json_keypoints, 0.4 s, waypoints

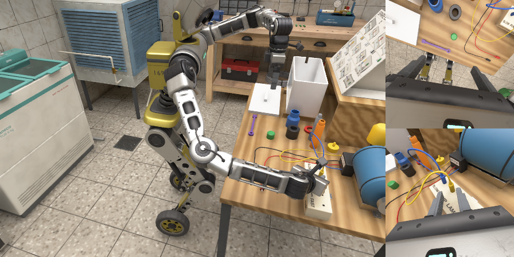R 561 -361 72, 55 72 -43, 80 -60 1, 31. L 401 -53 286, 0 0 -100, 0 -100 0, 110. Base. Camera 233 -1038 727, -14 80 -59, 99 16 -1
{"right": {"points": [495.2, -446.8, 123.7, 540.6, -345.4, 71.5, 581.4, -376.5, 72.0]}, "left": {"points": [400.5, -52.5, 405.6, 400.5, -117.5, 285.7, 400.5, 12.5, 285.6]}, "base": [0.0, 0.0, 0.000]}

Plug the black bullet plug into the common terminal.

{"right": {"points": [441.0, -437.5, 185.5, 465.7, -360.1, 93.4, 509.7, -386.0, 97.8]}, "left": {"points": [400.0, -51.9, 406.3, 400.1, -116.9, 286.3, 400.2, 13.1, 286.3]}, "base": [0.3, 0.1, 0.001]}
